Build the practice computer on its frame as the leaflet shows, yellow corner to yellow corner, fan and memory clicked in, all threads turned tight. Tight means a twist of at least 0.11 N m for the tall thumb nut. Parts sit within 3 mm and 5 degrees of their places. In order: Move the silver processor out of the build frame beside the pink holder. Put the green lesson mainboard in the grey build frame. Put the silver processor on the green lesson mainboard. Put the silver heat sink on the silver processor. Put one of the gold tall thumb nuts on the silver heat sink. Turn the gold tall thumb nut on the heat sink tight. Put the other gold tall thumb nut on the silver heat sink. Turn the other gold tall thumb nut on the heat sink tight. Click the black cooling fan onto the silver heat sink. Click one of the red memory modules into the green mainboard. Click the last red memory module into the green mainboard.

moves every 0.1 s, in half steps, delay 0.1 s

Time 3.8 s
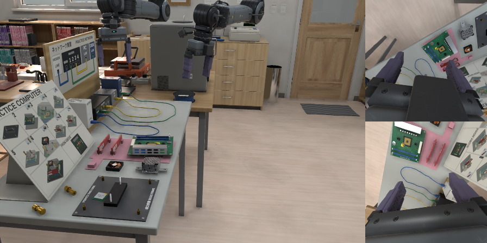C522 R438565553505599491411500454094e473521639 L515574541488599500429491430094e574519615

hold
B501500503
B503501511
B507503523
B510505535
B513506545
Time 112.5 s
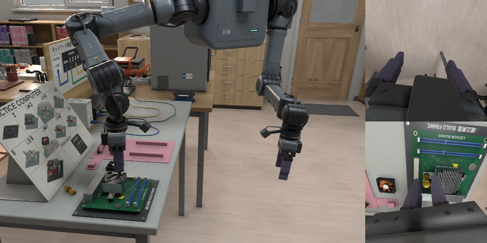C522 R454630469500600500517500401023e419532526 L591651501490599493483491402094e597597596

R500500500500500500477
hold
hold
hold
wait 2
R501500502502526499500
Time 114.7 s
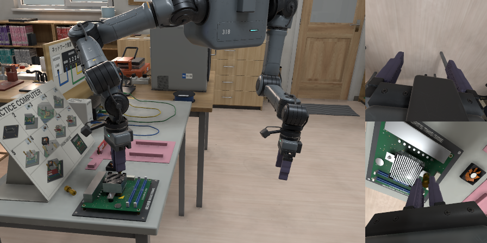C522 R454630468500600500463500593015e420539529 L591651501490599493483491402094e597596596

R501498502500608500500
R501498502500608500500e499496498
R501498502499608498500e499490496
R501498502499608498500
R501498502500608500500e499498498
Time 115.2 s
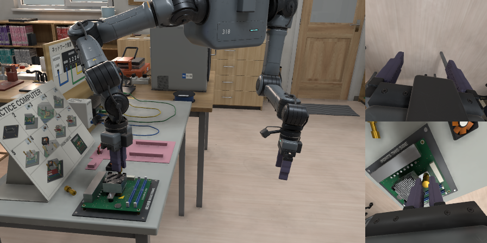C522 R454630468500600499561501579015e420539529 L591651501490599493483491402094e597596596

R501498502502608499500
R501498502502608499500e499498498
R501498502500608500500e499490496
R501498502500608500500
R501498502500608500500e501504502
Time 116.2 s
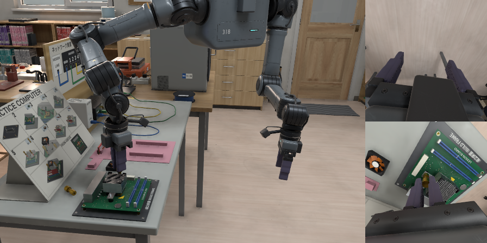C522 R454630468500600499561499421015e420541530 L591651501490599493483491402094e597596596

R501498502502500499500
hold
hold
R501498502500498500510
R501498502500498500508e499492496
hold
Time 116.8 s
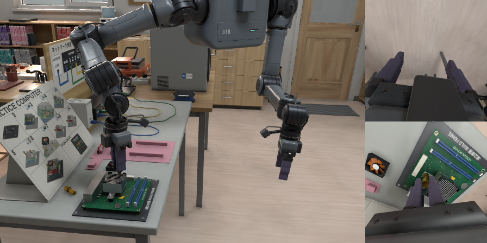C522 R454630469500600499561500421022e420541530 L591651501490599493483491402094e597596596

hold
R500500500
hold
R498500501500476500500
R498500501500432500500
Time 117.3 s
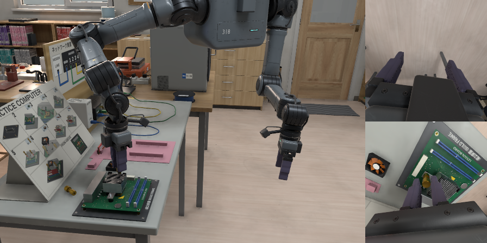C522 R454630469500600500567500425023e420540530 L591651501490599493483491402094e597596596

R500500500500402500500
R501500497500392500500e496472484
R500500500500392500500
R500500500500392500500
R500500500500392500500e499498498
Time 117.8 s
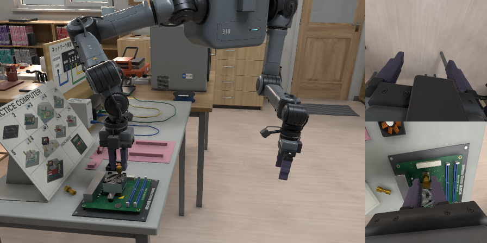C522 R454630469500600500599500515023e419534527 L591651501490599493483491402094e597596596

R500498500500392500500
R500500500500392500500e500500500
R500500500500392500500e501504502
R500500500500392500500
R500500500500392500500e500502500
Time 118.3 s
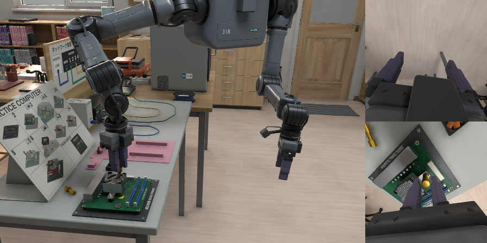C522 R454630469500600500538500593023e419534527 L591651501490599493483491402094e597596596

R500500500500392500500
R500500500498392501500
R500500500498392501500e501506504
R500500500500392500500
R500500500500392500500e500500500
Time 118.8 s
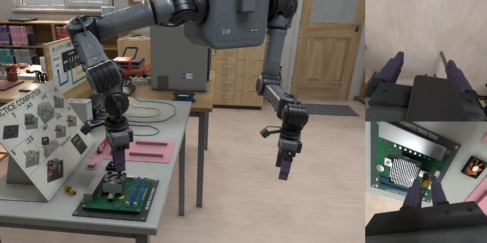C522 R454630469500600500440500580023e419534527 L591651501490599493483491402094e597596596

R500500500500392500500e501506502
R500500500500392500500
R500500500500392500500e499496498
R500500500500392500500e501504502
R500500500500392500500
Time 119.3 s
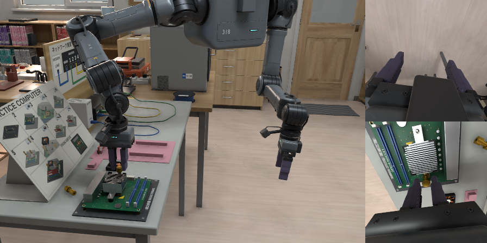C522 R454630469500600500401500489023e419534527 L591651501490599493483491402094e597596596

R500500500500392500500e501504502
R500500500500392500500
R500500500500392500500
R500500500500392500500e501504502
R500500500500392500500
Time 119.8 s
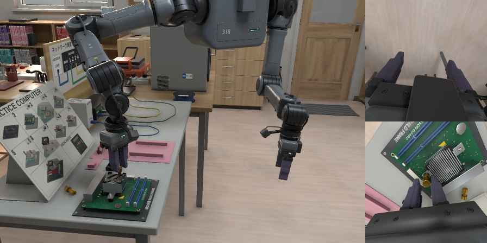C522 R454630468500600500459500409023e419534526 L591651501490599493483491402094e597596596

R501500502500392500500
R500500500500416500500
R499500498500460500500
hold
hold
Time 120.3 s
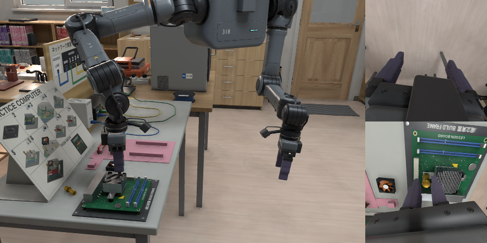C522 R454630469500600500516500401023e419532526 L591651501490599493483491402094e597596596

R500500500500500500476
hold
hold
hold
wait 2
R499500503500526500500
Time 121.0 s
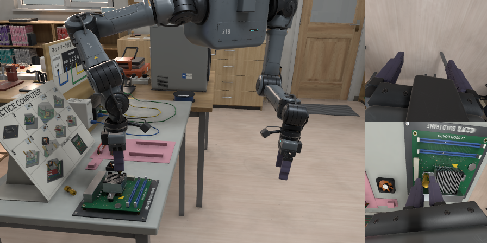C522 R454630468500600500517500401016e419532526 L591651501490599493483491402094e597596596

R499500503500568500500
R499500503502598499500
R501500502500608500500
R501500502500608500500
R499500503500608500500
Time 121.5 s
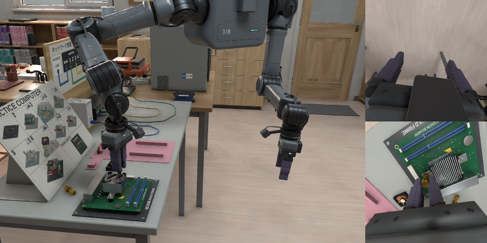C522 R454630468500600500444500417016e420537528 L591651501490599493483491402094e597596596

R499500503500608500500e500504504
R499500503500606500500e499496498
R501500502502608499500
R501500502500608500500e500500500
R501500502500608500500e498494501
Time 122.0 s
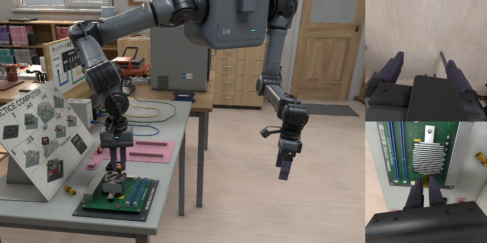C522 R454630468500600500400500505016e420539529 L591651501490599493483491402094e597596596

R501500502500608500500
R501500502502608499500e499498498
R501500502499608498500e497494499
R501500502500608500500e498498501
R501500502500608500500e499496498
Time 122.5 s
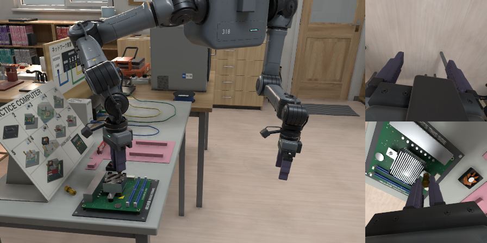C522 R454630468500600500453500588016e420539529 L591651501490599493483491402094e597597596

R501500502500608500500
R501498502500608500500e499496498
R501498502499608498500e499494498
R501498502499608498500
R501498502502608499500e499496498
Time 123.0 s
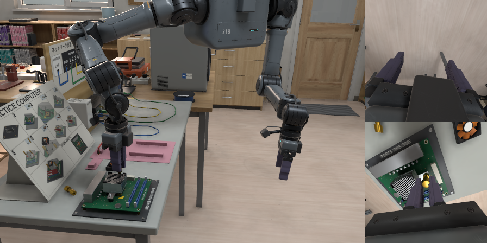C522 R454630468500600499561501579016e420540529 L591651501490599493483491402094e597596596

R501498502502608499500e499494496
R501498502500610500500e499498498
R501498502500610500500e497494499
R501498502500608500500
R501498502502608499500e501504502
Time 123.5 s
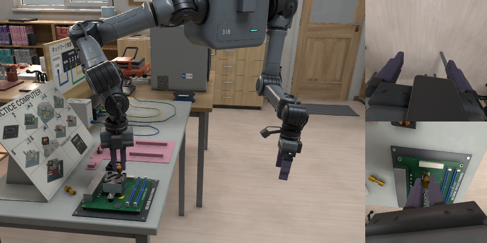C522 R454630468500600500600500498016e420539529 L591651501490599493483491402094e597597596

R500498500499608498500e499494498
R500498500500608500500
R501498502500582500500
R501498502500540500500
hold
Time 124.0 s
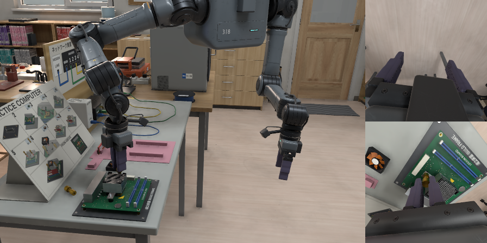C522 R454630468500600500561500421016e420541529 L591651501490599493483491402094e597596596

hold
R501498502500498500510
R501498502500498500507
hold
hold
R500500500501492497500
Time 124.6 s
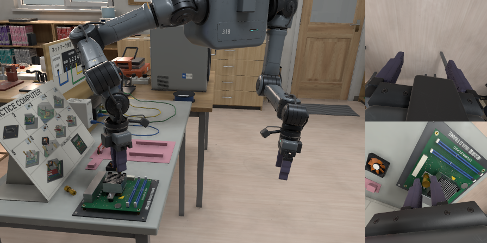C522 R454630469499600500561500421023e420541530 L591651501490599493483491402094e597596596

R499500498502454499500
R499500498500412500500e494476490
R500500500500394500500
R498500501500392500500
R500500500500392500500e496476491
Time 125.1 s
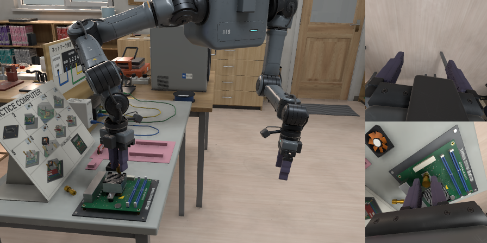C522 R454630469500600500597500474023e419536527 L591651501490599493483491402094e597597596

R500500500500392500500e499490496
R502500499500392500500
R500500500500392500500
R500498500500392500500e500504504
R500500500500392500500
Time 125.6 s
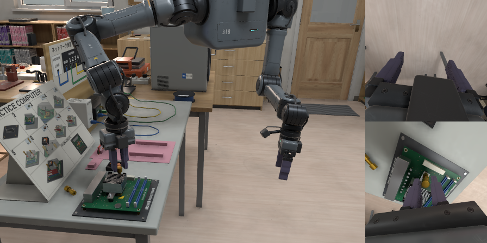C522 R454630469500600500572500570023e419534527 L591651501490599493483491402094e597596596

R501502502500392500500e500500500
R500500500500392500500e501508504
R500498500500392500500
R500500500500392500500
R500500500500392500500e500500500
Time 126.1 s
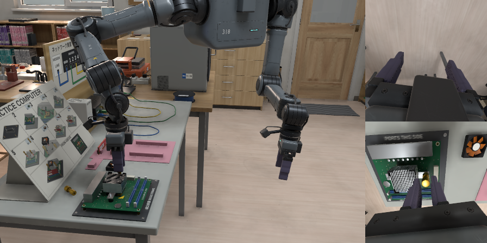C522 R454630469500600500477500597023e419534526 L591651501490599493483491402094e597596596

R500500500500392500500
R500500500500392500500e501504502
R500500500500392500500
R500500500500392500500e499496498
R500500500500392500500e501508504
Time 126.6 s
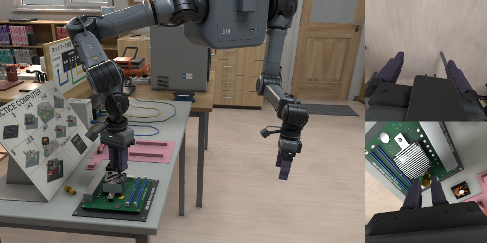C522 R454630469500600500402500520023e419534526 L591651501490599493483491402094e597596596

R500500500500392500500
R500500500500392500500e498496501
R500500500500392500500e500506504
R500500500500392500500
R500500500500392500500e500500500
